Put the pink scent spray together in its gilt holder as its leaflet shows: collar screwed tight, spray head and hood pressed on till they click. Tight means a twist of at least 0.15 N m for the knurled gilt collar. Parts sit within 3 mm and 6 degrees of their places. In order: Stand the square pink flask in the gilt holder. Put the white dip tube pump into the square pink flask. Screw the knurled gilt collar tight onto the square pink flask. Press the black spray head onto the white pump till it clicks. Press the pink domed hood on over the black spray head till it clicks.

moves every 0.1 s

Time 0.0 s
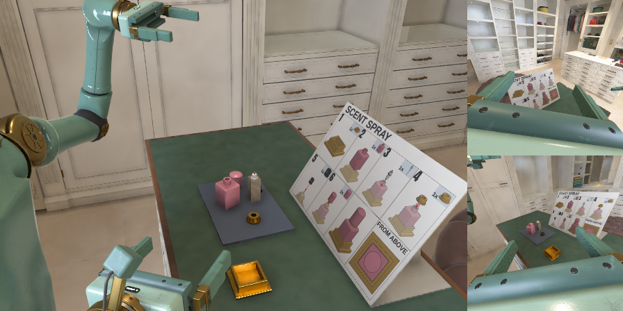C528 R484589352535513593593489466110e450629247 L473537466593506464463518409110e403603482

hold
B500503500
B501509499
B501518499
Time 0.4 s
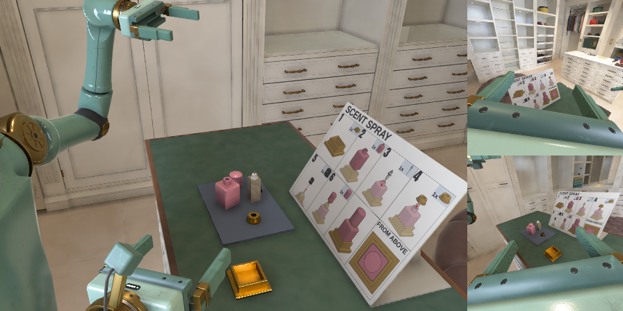C528 R484589354535512593593489466110e450629248 L473537467593506464463519409110e403603484

R500500502 L500501503 B501526498
B502534497
B503542497
B503547497
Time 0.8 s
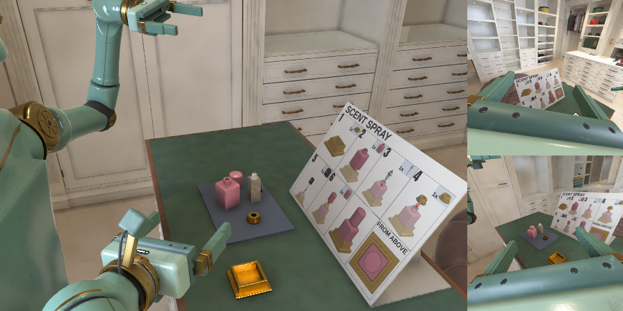C528 R484589369536512592593489465110e449629262 L474537483593506463462519409110e404603498

B503550496
B504552496
B504553496
B503551496
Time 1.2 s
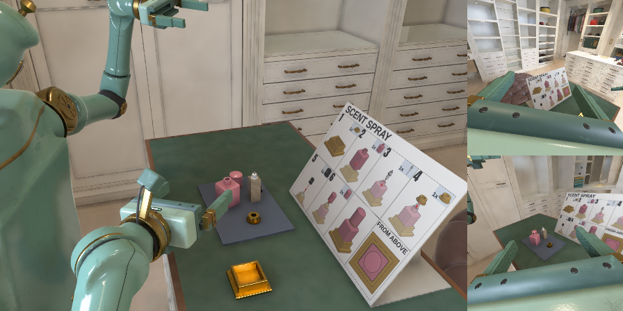C528 R484590390537513592593489464110e448629283 L475537504592507462461518410110e405603520

B503548496
B503543497
B502537497
B502530498
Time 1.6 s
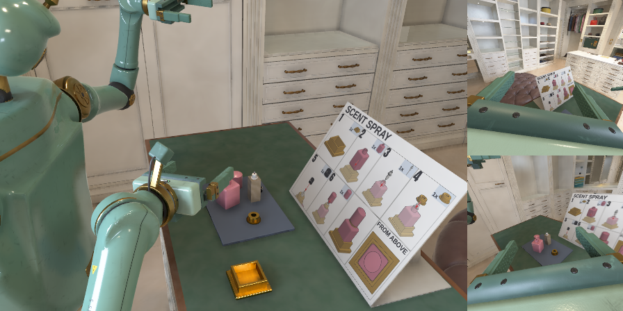C528 R484590407538513592592489463110e447629301 L477537521592506461460518410110e407603538

B502522498
B501512499
hold
hold
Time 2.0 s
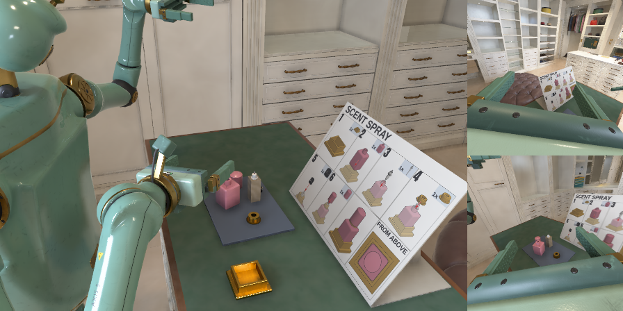C528 R484589411538513592592489463110e447629307 L477537525592506461460518410110e408603544

hold
hold
hold
hold
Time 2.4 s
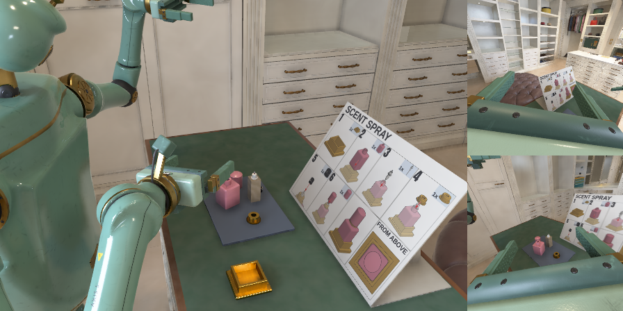C528 R484590411538513592592489463110e447629307 L477537525592506461460518410110e408603544

hold
hold
hold
R506511491499495501466 L502513492502501503466
R513523481498490502500 L504527482503503506500
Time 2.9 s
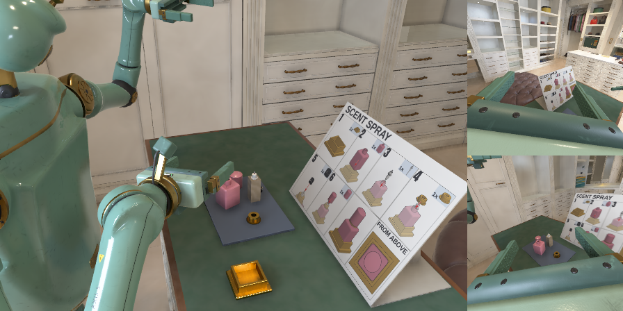C528 R485591410536514592593489466092e446629305 L477539524591508460459519411099e407604544

R521533471498486503500e479492474 L506540473504505509500
R526538465499484503500e483495483 L508548469506506512500
R527540463499482503500e493498493 L509552468507506513500
R526540462498480503500e506497502 L508553467507506513500
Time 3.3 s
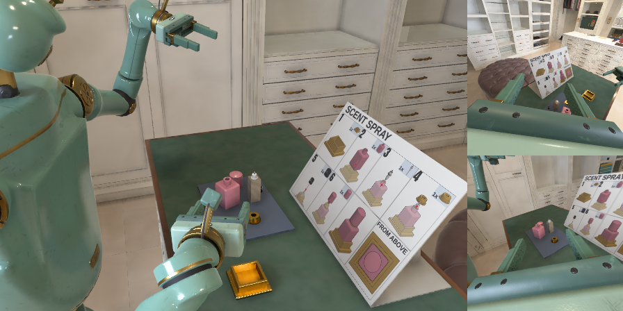C528 R496607396513517598599493488076e439626297 L481559512585526455450518415076e406611541

R525540462498479503500 L507553466506507514500
R525540462498479504500 L507553466506507514500
R525541463498482504500 L507553467507507514500
R524540465498484503500 L507553468507507514500
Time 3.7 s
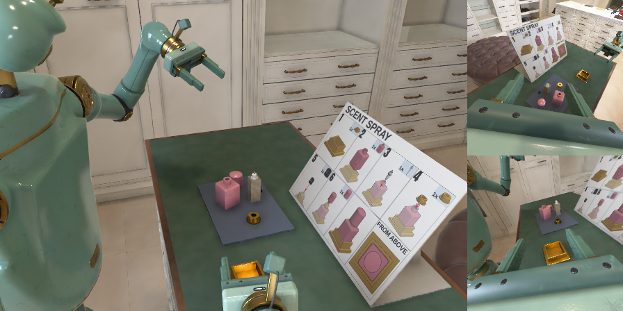C528 R508625380484519597599498517076e449622301 L485582497573546450439514422076e404614540

R519533473498488502500 L506552468507507514500e504494502
R513524481498492501500 L506552468507507514500e508492503
R506514490498495500500 L506552468507507513500e511491503
L505552469506506512500e515495500
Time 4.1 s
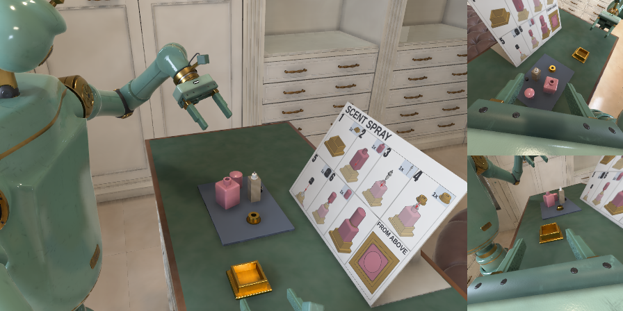C528 R515635371471520594596500529076e458617308 L489605483557565449429508430076e407611541

L506550471505505511500e519503495
L506547473504504509500
L505539478503504507500
L504528484503503505500
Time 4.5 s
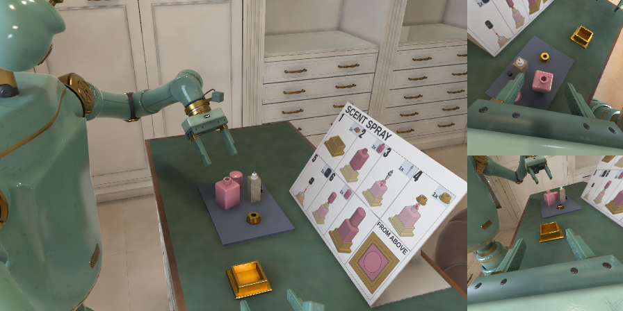C528 R515636371471521593595500530076e459617308 L491625471543575450423501436076e415614538

L502514492
L500504497
hold
hold
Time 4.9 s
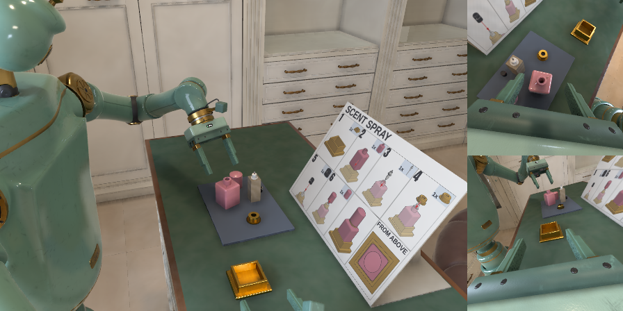C528 R514636371471521593595500530076e459617308 L492629469541577450423500437076e417616537

R500500500
hold
L502505499
L506514495
L509521493
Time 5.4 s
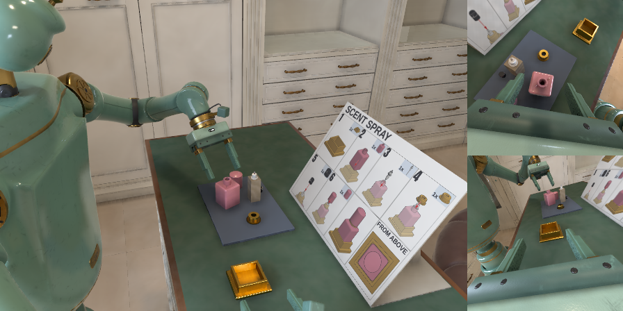C528 R515636371471521593595500530076e459617308 L494633468541577450423500437076e417617536

L509524494
L506523495
L503520497500500500500
L501519499
